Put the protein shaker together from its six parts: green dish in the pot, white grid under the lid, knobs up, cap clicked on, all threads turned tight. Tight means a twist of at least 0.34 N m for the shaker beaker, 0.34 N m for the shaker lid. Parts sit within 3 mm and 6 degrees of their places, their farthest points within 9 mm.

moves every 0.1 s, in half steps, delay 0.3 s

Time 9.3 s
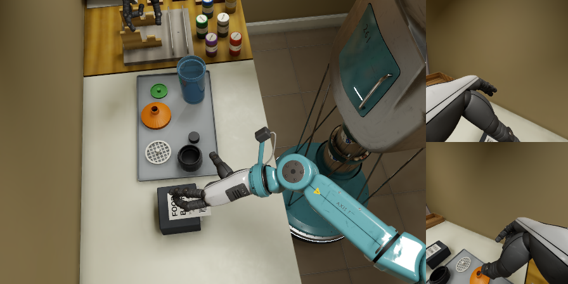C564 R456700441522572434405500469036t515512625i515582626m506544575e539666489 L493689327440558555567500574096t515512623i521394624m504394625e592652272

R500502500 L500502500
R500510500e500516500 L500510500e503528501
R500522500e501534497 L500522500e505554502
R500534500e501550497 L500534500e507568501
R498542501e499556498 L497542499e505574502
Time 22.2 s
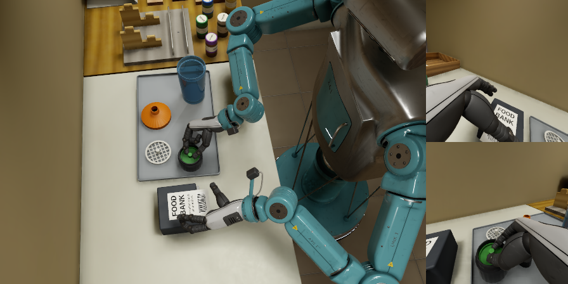C564 R486762373464571439414500550006t515531624i516560626m506544565e526726462 L493738327440558555567500574096t515512623i521394624m504394625e594731276

R500498500i499502500m500500502
R500482500m500500502
R500464500i500502500m500501502e489480501
R500458500m500500502e489474501
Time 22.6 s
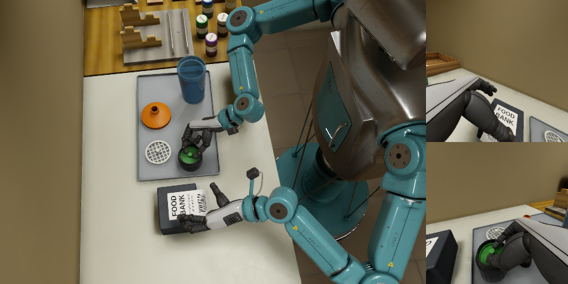C564 R486762373464571439414500550007t515530624i516562625m506542569e526726462 L493738327440558555567500574096t515512623i521394624m504394625e594731276

R498462501m500500502e491480500
R500476500m500500502
Ri500499500
Rm500501502
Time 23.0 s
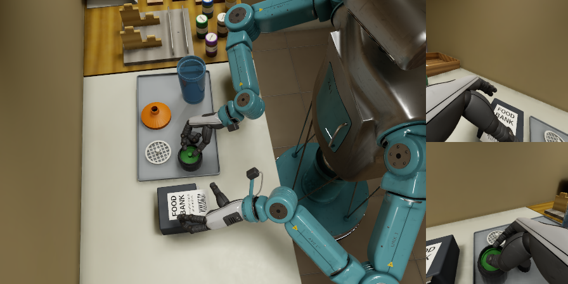C564 R485755373464570439414500551008t515530624i515564625m506543571e524722462 L493738327440558555567500574096t515512623i521394624m504394625e594730276

hold
hold
Rt500495501i500506501m499500505
Rt500483503i500520503m499502520
Rt500469501i501532501m498522542
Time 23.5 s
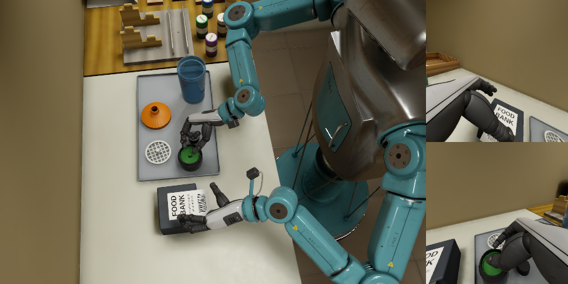C564 R486753373464571439414500550009t515530624i516564625m507543574e524722462 L493738327440558555567500574096t515512623i521394624m504394625e594731276

Rt500465498i502532498m498555545
Rt500473496i506523496m499554530
Rm500540510
Rm500519500
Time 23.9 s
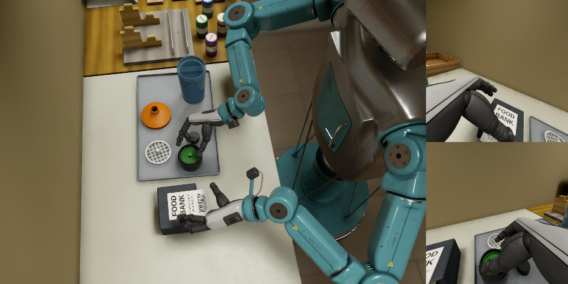C564 R486753373464571439414500550061t515502626i516594627m504563616e524722462 L493738327440558555567500574096t515512623i521394624m504394625e594731276

hold
R499498503502498499500 L499500503t500498501i500502501m500503500
R497482517507488497500 L497496521t500492502i500505501
R497466535514478493500 L492494548t500498501i500502501m500502500
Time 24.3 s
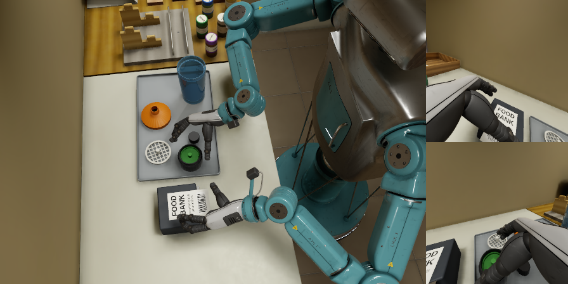C564 R486753373464571439414500550096t515488623i521604625m504605626e524722462 L493738327440558555567500574096t515512623i521394624m504394625e594731276

R497460550520472491500 L486504578m500501500
R496462557522470490500e495442569 L484518596
R494464558523468491500 L482528606
R495464560523468493500 L483534608
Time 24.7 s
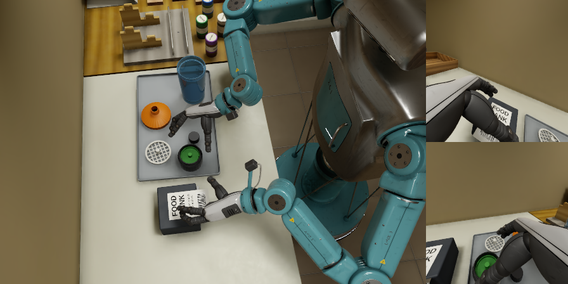C564 R485747380476578442408500538096t515488623i521605625m504606625e522715471 L491738337440558555567500574096t515508624i521397625m504396625e587736282

R498466561524468495500 L483542603e462542583
R498468561522468496500 L484548596e472534576
R497470559523470498500 L489552574e486528560
R498472561524470500500 L493550550e499522540
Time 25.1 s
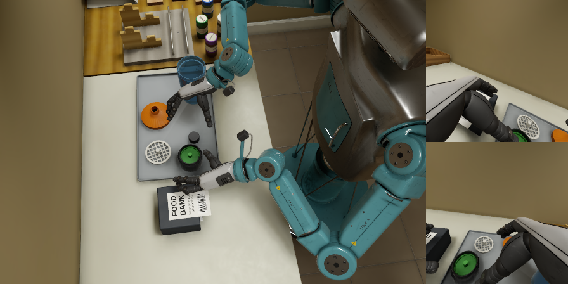C564 R485740393492588452401500516096t515488623i521605625m504606625e523704485 L487745359440558555567500574096t515509624i521397625m504397625e577747300

R498472561525468501500 L496542524e507514519
R498474561525468501500 L500532509e510510506
R499476563523468502500 L501518502e507506501
R499478563524468504500 Le504502498
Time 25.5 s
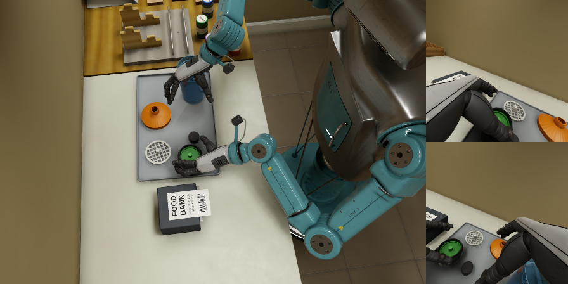C564 R485734407502595468400500493096t515488623i521605625m504606625e528696495 L485756371439558555567500574096t515509624i521397625m504397625e575751310

R499480563523468507500
R501484562523470507500
R502494559521472508500
R500502551519476507500
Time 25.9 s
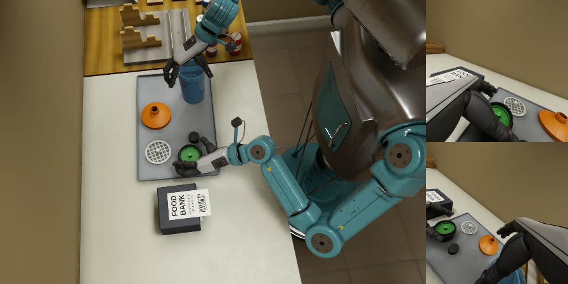C564 R485729421504599485405500470096t515488623i521605625m504606625e533691504 L486758371440558555567500574096t515509624i521397625m504397625e576752310

R499514531512482506500
R500522513506490504500
R502518504504496503500
hold
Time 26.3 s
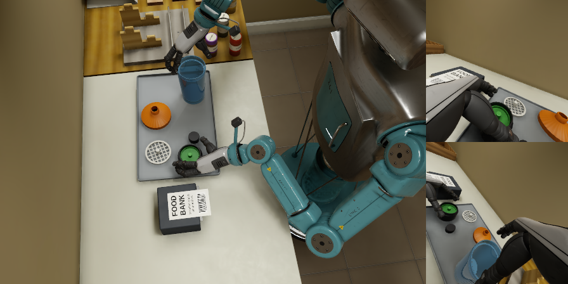C564 R485730431501600498412500453096t515488623i521605625m504606625e538690509 L486758371440558555567500574096t515509624i521397625m504397625e576752310

R500502500 L500500500
hold
hold
hold
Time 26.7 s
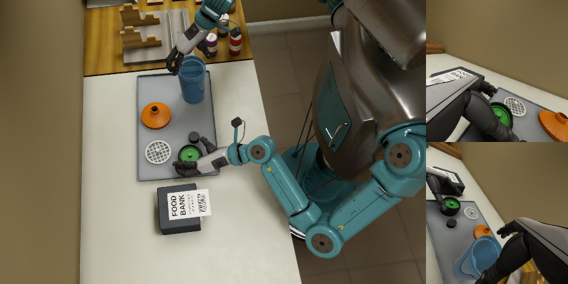C564 R485732432500600500412500452096t515488623i521605625m504606625e538691510 L486758371440558555567500574096t515509624i521397625m504397625e576752310

R500512500 L500514500
R500526500 L500526500
R501532502 L500532500
R501528502 L500532500
R500516500 L500532500
R500506500 L500530500
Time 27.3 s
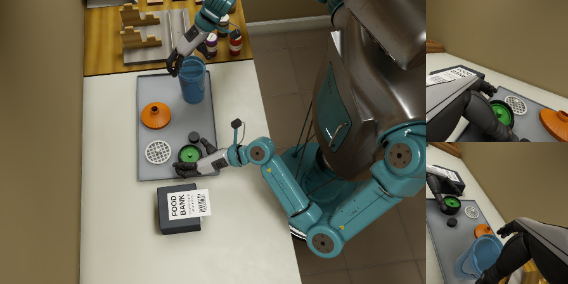C564 R485736432500600500412500452096t515488623i521605625m504606625e539693510 L486761371440558555567500574096t515509624i521397625m504397625e578753310

L500518500e504500498
Le498498496
hold
hold
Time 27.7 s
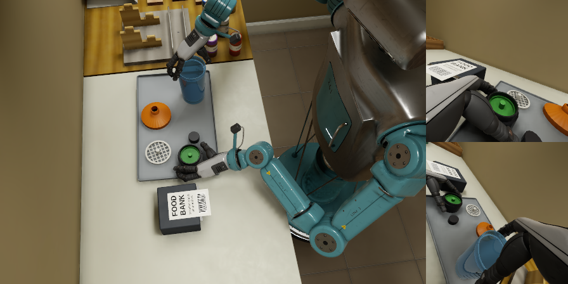C564 R486739432500600500412500452096t515488623i521605625m504606625e539694510 L486768371440558555567500574096t515509624i521397625m504397625e580754311

Rt501503501i500497501m500497500 Lt500496500i500504500m500503500
Rt500505502i500495501m500495500 Lt500494500i500506500m500505500
Rm500495500 Lt500494500i500505500m500505500
Rt500507501i500502499m500495500 Lt500494500i500505500m500505500
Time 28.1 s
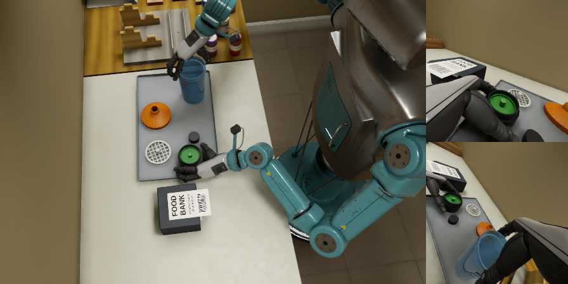C564 R486739432500600500412500452096t515488623i521604625m504606625e539694510 L486768371440558555567500574096t515508624i521398625m504397625e580754310

Rt500501500m500495500 Lt500494500i500506500m500505500
Rm500495500 Lt500494500m500505500
Rm500495500 Lt500494500i500505500m500505500
Rm500495500 Lt500494500i500505500m500505500
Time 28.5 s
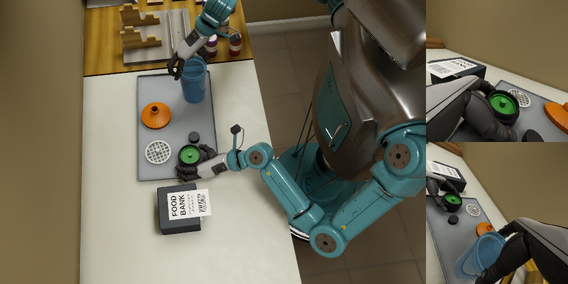C564 R486739432500600500412500452093t515492624i521601626m504599625e539694510 L485768371440558555567500574080t515500624i521406625m504404625e580754310

Rm500495500 Lt500494500i500506500m500505500
Rm500495500 Lt500499500i500501500m500505500
Rm500495500 Lt500491500i500505500m500502500
Rt500511502i500499500m500498500 Lt501474498i500516500m500507499
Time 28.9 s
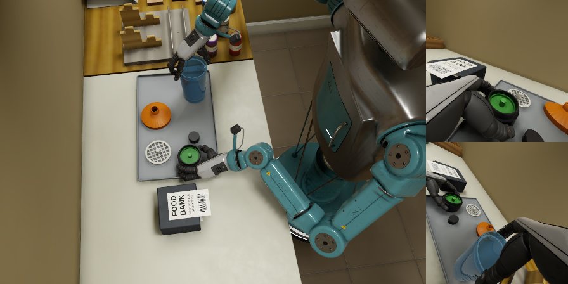C564 R486739432500600500412500452091t515490623i521600626m504592625e539694510 L485768371440558555567500574071t515496624i521411625m504410625e580754310

Rt501529503i499488502m500493499 Lt502459493i499526498m500512499
Rt502545501i499478503m500488499 Lt503456491i499529497m500515498
R500498500t502547499i499475502m500485498 Lt503455490i499530496m500516498
R500486500
R498470496500498500500m501485498e496480495
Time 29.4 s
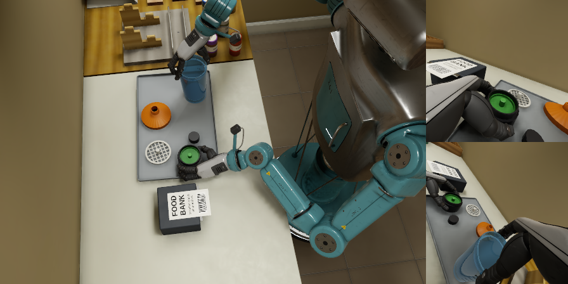C564 R486739432500600500412500452085t515494624i521597627m504591625e539694510 L486768371440558555567500574067t515493624i521411625m504410625e580754310

R499462479500492500500
R499462456500484500500
R500464427502474499500
R499462405500468500500
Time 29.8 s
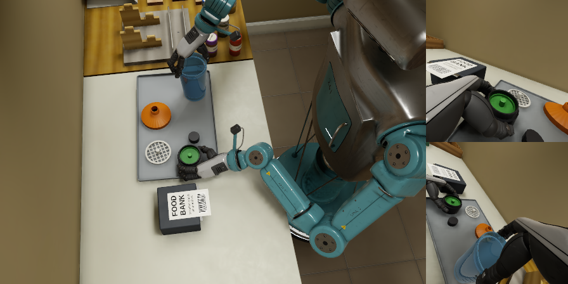C564 R485734430500600500414500450084t515494624i521596627m504590625e538691509 L486768371440558555567500574067t515493624i521411625m504410625e580754310

R498464394500466500500
R499468392500466500500
R499470392498464501500e459482413
R498476390498464501500e465486413
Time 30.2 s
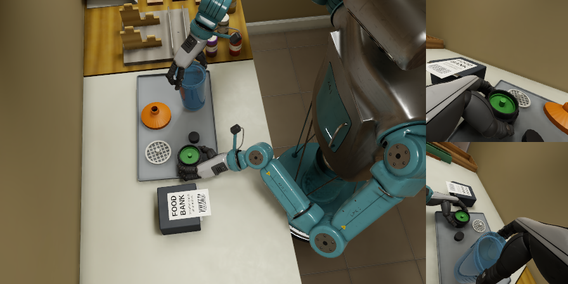C564 R485726412500600500426501432084t515494624i521596627m504590625e528688496 L485768371440558555567500574067t515493624i521411625m504410625e580754310

R498482390500466500500e470490404
R499486392500468500500e476496403
R501494409498472501500e485500417 L500504500
R501506428498476501500
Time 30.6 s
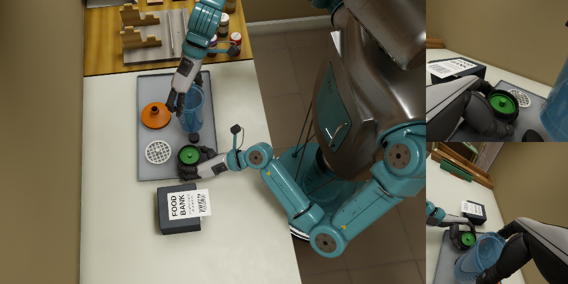C564 R485721389501600501447501416084t515494624i522596627m504590625e520685477 L485768371440558555567500574067t515493624i521411625m504410625e580754310

R499516456498484501500 L500506500
R499522479500490500500 L500506500500500500500
R499514494
hold
